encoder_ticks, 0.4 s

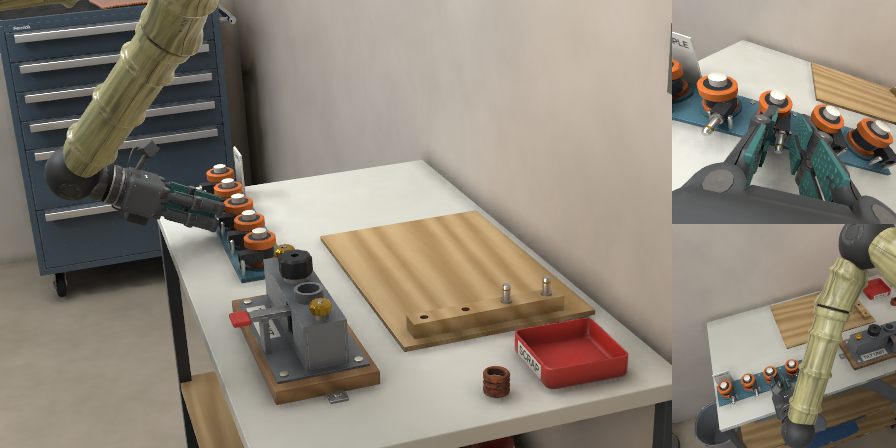R joints 95 -5 38 119 -156 -97 151, 601 94 52, 90 -3 -43, -4 -100 0, 26. Torso joints 812. Camera 311 -1546 686, 28 88 -38, 95 -32 -6
3125,1990,2485,3399,269,942,3765,26,812

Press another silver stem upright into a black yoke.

3172,2010,2507,3437,289,948,3753,29,812
